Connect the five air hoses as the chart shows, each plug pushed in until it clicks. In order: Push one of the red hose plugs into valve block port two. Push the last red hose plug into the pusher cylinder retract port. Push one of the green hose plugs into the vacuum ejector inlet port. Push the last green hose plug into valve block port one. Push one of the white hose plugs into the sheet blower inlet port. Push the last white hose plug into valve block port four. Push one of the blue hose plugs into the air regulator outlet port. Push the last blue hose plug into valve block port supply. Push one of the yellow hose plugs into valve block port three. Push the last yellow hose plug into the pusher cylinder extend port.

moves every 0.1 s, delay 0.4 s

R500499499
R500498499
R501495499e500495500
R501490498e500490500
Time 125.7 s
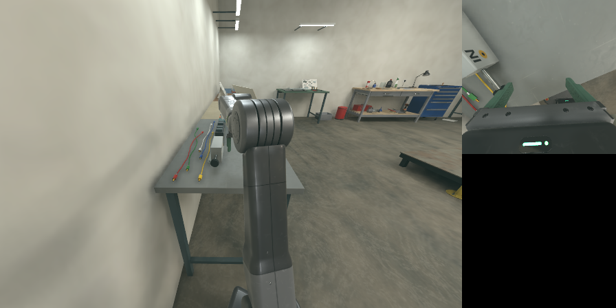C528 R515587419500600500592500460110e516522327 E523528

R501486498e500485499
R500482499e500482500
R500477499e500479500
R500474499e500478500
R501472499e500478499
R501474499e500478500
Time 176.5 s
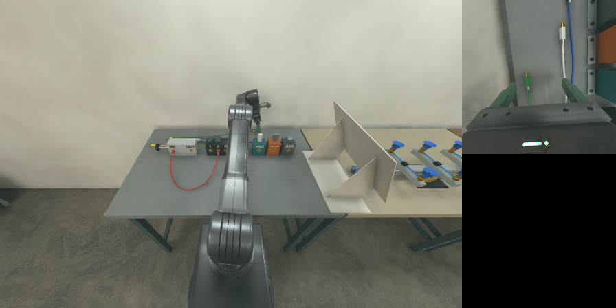C545 R552660482526597500500500400095e512586394 E500545

hold
hold
hold
R500510501500499497484
R500522503500498494500
R499529504500498493500
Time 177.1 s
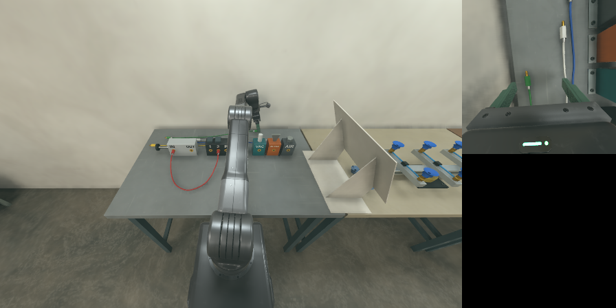C545 R551660482526597500501500400095e512587394 E500545

R500526503500498494500
R500521500
R499516499
R499508499
R500502499
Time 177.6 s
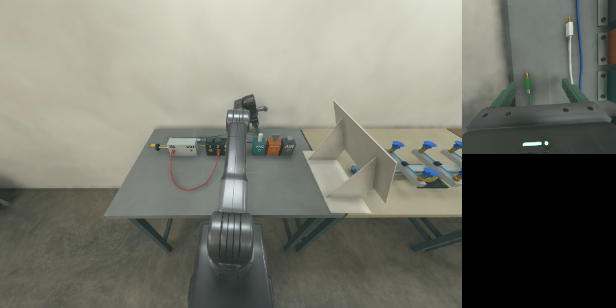C545 R551669483533594501503500400095e510592395 E500545

hold
R500499498501500500460
R499499499501500500460
R499499499500500500460
R500499499500500500461
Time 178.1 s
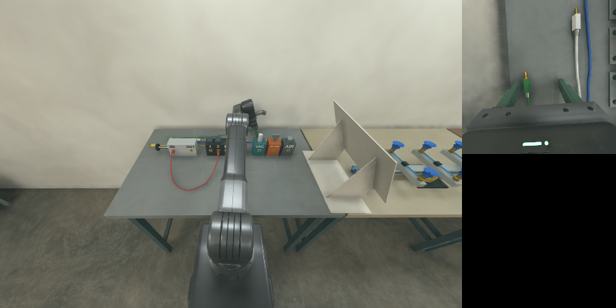C545 R551675484534594501504500400079e510597396 E500545

R500499499500500500500
hold
hold
hold
R499481493500498500500
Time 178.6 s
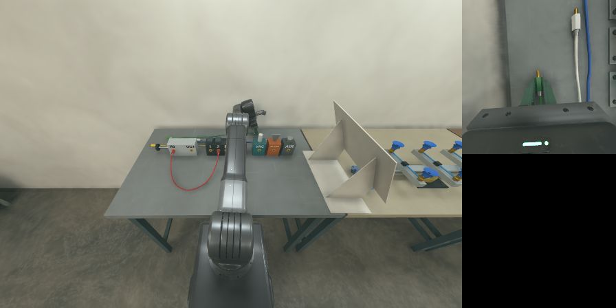C545 R551675484534594501504500400016e510596396 E500545

R497463486500495500500
R495451474501492500500
R493453464500489500500
R492453458500487500500
R492456456499487500500
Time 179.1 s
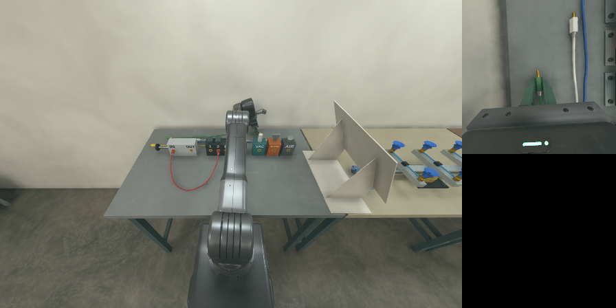C545 R551668481535594503507500400016e509586394 E500545

R492458455499487500500
R492460455499487500500
R491463452499487500500
R491467449499487500500
R492474445499487500500
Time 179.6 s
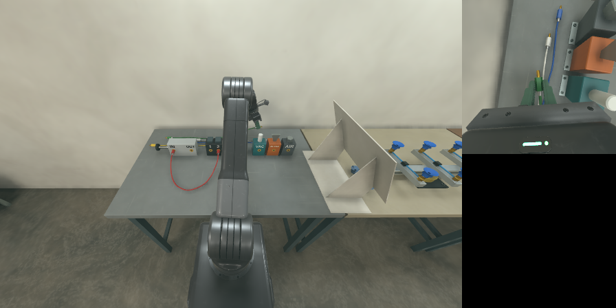C544 R547646463534594510527501404016e508554379 E500545

R493482442500487500500
R493491441500487500500
R493497440499487500500
R493502439499487500500
R493505439499487500500
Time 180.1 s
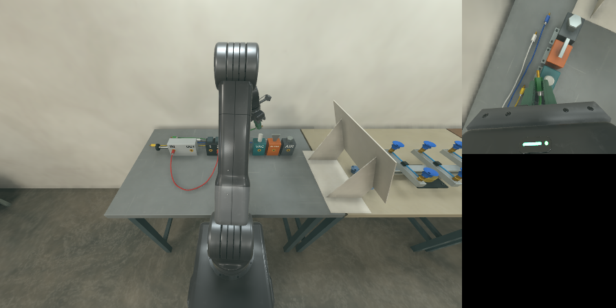C544 R542629434530593519552500415016e505524348 E500545

R493506439500487500500
R493506440500487500500
R493506439499487500500
R492507439499487500500
R492507440500487501500
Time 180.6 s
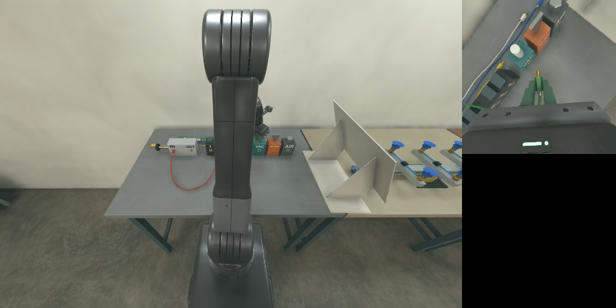C544 R539630405526593525569500428016e505514328 E500545

R494509443500487501500
R500518458499487500500
R505528481499487499500
R510532515499487500500
R512529541500487500500
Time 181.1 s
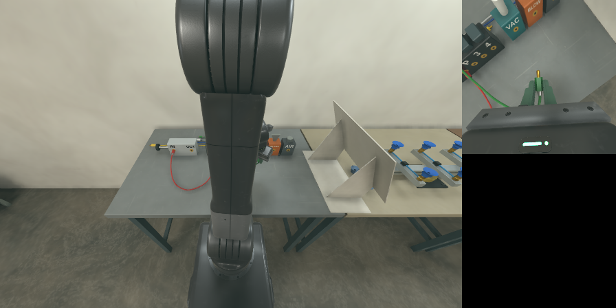C544 R535633374518593531585501447016e503508304 E500545

R514526553500487500500
R513524555500487500500
R513524554500487500500
R512523554500487499500
R510522553501487499500
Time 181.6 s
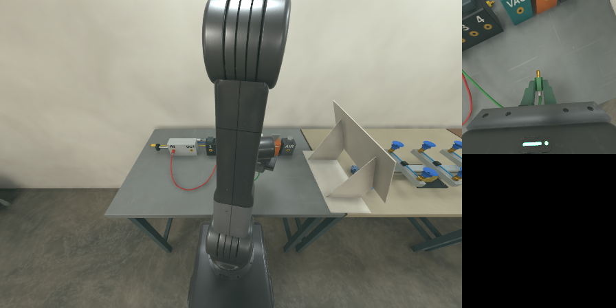C544 R540649379510594534596500471016e509513323 E500545

R508519550501488500500
R505515541501490500500
R501510531500494500500
R499504517500497500500
hold
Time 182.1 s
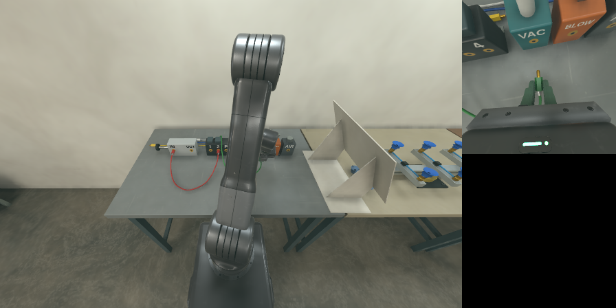C544 R546662408502594535600500494016e518526349 E500545

hold
hold
hold
R500500504
R499500508
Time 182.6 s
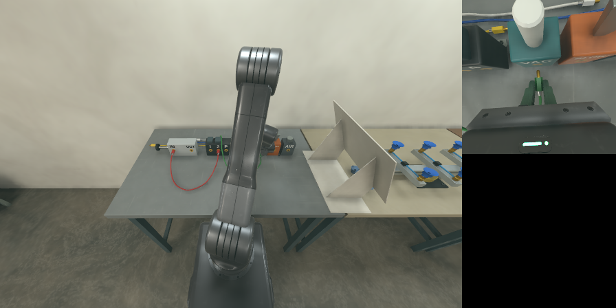C544 R546664417500594535600500500016e519530355 E500545

R499499510
R499499509
R500499510501500500500
R500499511
R500499512
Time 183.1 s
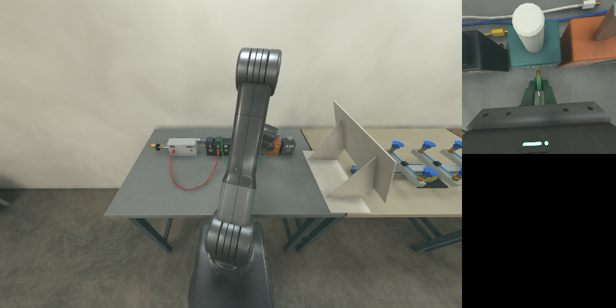C544 R546665419500594535600500500016e519531356 E500545

R500499512
hold
hold
R500499502
R500499497
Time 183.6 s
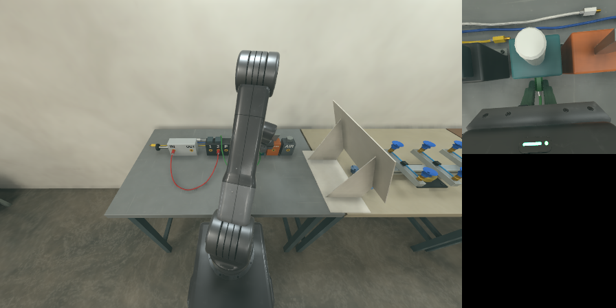C544 R546664424500594534600500500016e519533359 E500545

R500499496
hold
hold
R499499497500500500514
R499499497500500500510
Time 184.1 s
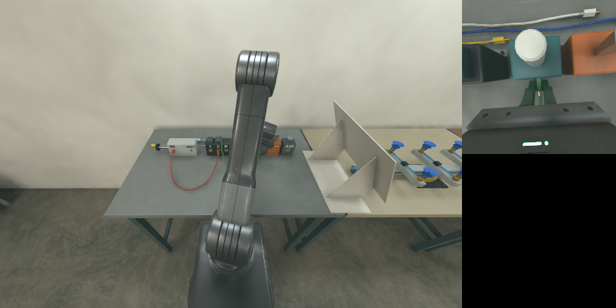C544 R546665423500593536600500500016e519533358 E500545

hold
hold
hold
hold
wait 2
R500499499
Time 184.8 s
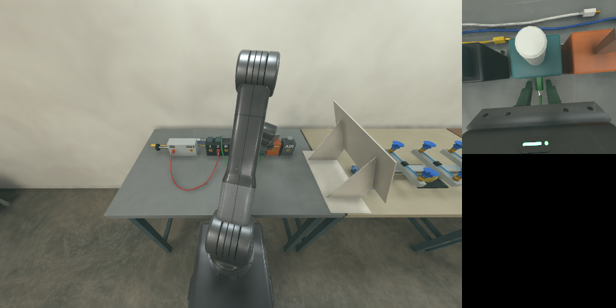C544 R546665423500593536600500500030e519532357 E500545

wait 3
R499482493
R497466489499498500500
R487460495498491500500
R476465506497484500500
R464472519497481499500
R457477525496480499500
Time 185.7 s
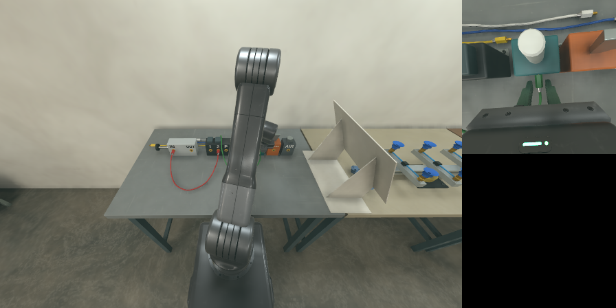C545 R546660421500593536600500500026e518531355 E500545

R454479528496479499500
R455479529497479499500
R456480531497480499500
R459482532497480499500
R466485535497481499500
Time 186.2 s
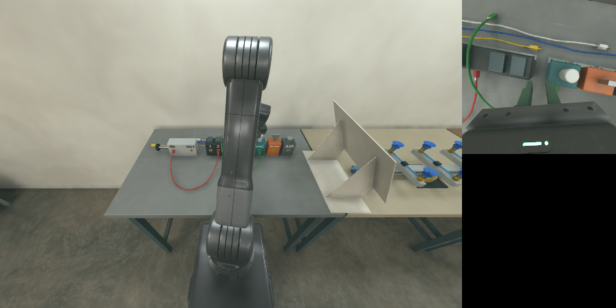C544 R530644429491595529595500530026e511524348 E500545

R474488537498483498500
R485493533499486499500
R494497525499490499500
R500498513500495500500
R500499504500498500500
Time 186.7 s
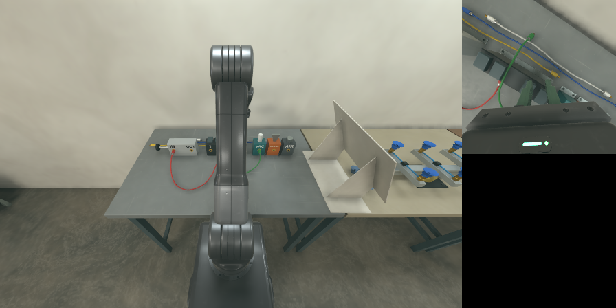C544 R510635447485597518579500562026e503529356 E500545

hold
hold
hold
hold
hold
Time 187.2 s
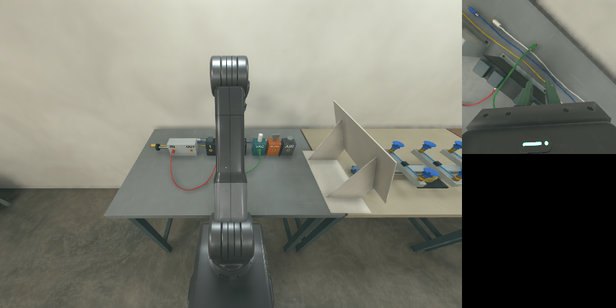C544 R507634456484598515570500572026e501536364 E500545

R501499499
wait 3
R491508505498510497500
R482517511494521495500
R476523515492525494500
R478522515492526495500
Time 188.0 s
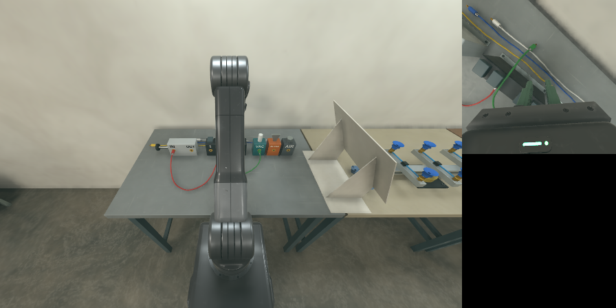C544 R507634456484598515570500571026e501536364 E500545

R478522513491526496500
R477522513490526496500
R476522513490526497500
R477522512491526498500
R481521510492523500500
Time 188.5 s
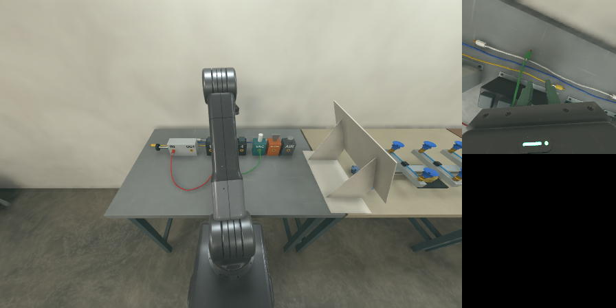C544 R498643462497600506592500540026e494546372 E500545

R486519507493519501500
R493511503496511501500
R498504500499504500500
hold
hold
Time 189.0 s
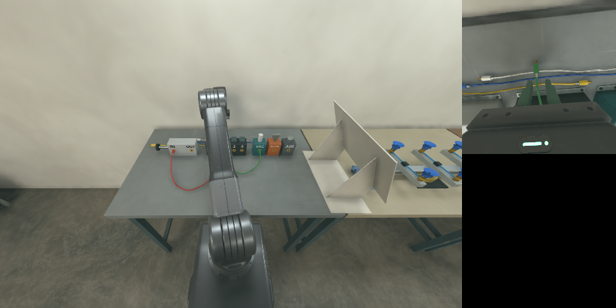C545 R486656469499599488600500493026e486571387 E500545

R500517500498495501500
R500535500497492501500
R500539500497493500500
R501528499
R501514499500499500500
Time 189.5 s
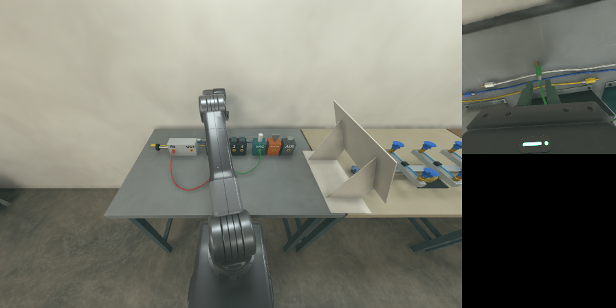C544 R485660470499599486600500492026e485575389 E500545

hold
R500499499
R500499498500500500474
hold
R500499499
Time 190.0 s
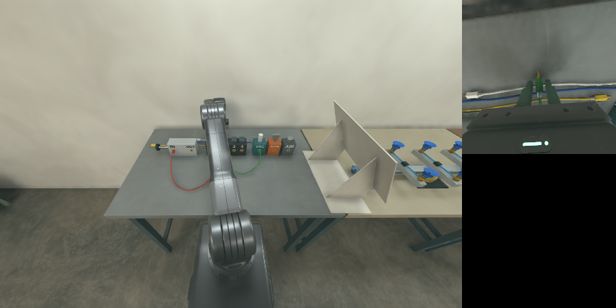C545 R486673470500599483600500498026e485584392 E500545

hold
hold
hold
hold
hold
R502480495502499499500
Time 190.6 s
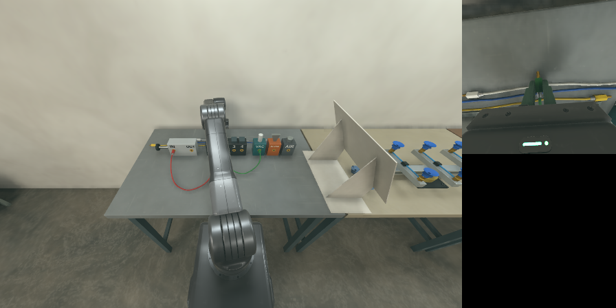C545 R485673470500599483600500498014e484584392 E500545

R503460489504499498500
R503445480507499497500
R505446472509498497500
R506447467510498496500
R506450462510498495500
R504458455510499495500
R502468449510498496500
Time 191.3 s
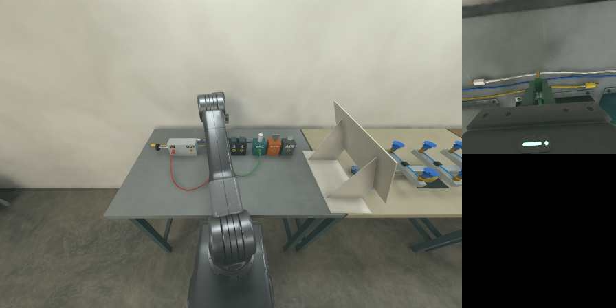C545 R486659466502599489600498499014e484567385 E500545

R500482443509498496500
R498493440509498496500
R497504439510499496500
R497511440510499496500
R496514440509498496500
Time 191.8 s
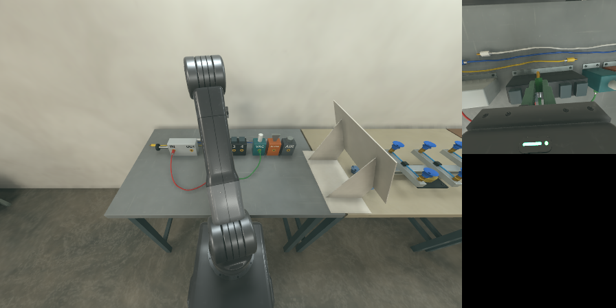C544 R488636445510599509599490501014e486533358 E500545

R495515441509498496500
R493518448509498496500
R491521456508499496500
R486526473508499497500
R481533497508499497500
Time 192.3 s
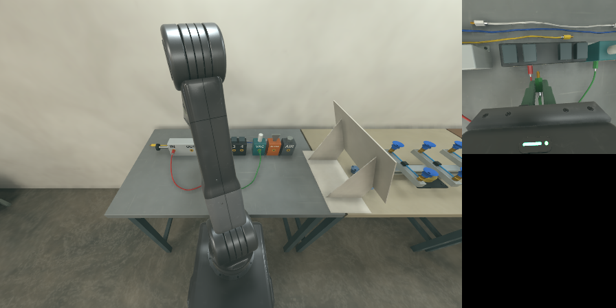C544 R486638414517595527598482502014e486518333 E500545

R478538517508498497500
R478537533509498497500
R483531541509498498500
R490522541508499498500
R497513534506499499500
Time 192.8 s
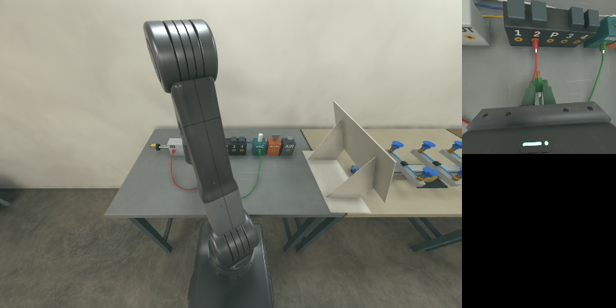C544 R480650397523588542597474501014e480518334 E500545

R500504520
hold
hold
hold
hold
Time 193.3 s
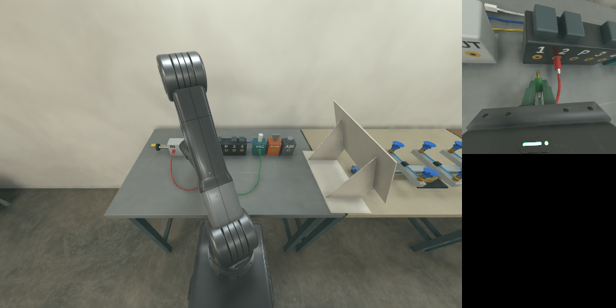C544 R472665414526581553595469500014e474533355 E500545

R501500500
R502500500
R502499500
hold
hold
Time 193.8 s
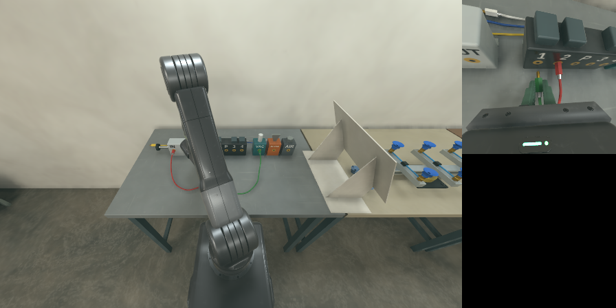C544 R472665416525580554595470500014e474534356 E500545

R500499500
R500499505501500499500
R500500510
R500500509
R501499506
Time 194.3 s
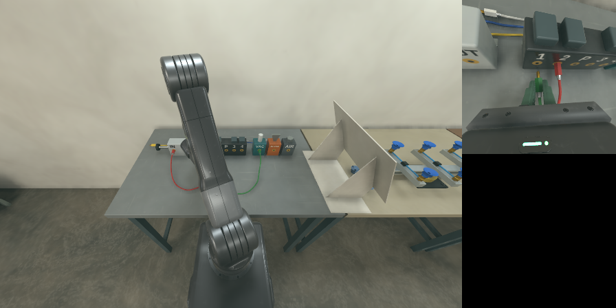C544 R472665416525580554595470500014e474534356 E500545

R501498506
R501499508
R500499510
R500499511
R500499512
